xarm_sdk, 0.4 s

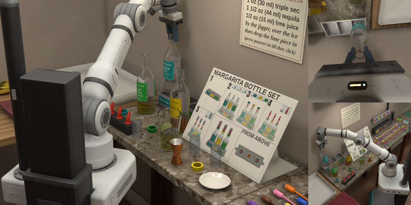R 782 -58 317, 14 -9 -99, 60 80 1, 28. Base. Camera -1195 -641 865, 88 30 -38, 32 -95 0
arm.set_servo_cartesian([781.9, -58.2, 316.8, 179.3, 9.8, 143.1])
arm.set_gripper_position(218)
base.move(0.0, 0.0, 0.0)

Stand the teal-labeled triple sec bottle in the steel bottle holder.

arm.set_servo_cartesian([781.3, -62.6, 285.3, 179.6, 9.6, 143.1])
arm.set_gripper_position(0)
base.move(-0.3, 0.0, 0.0)
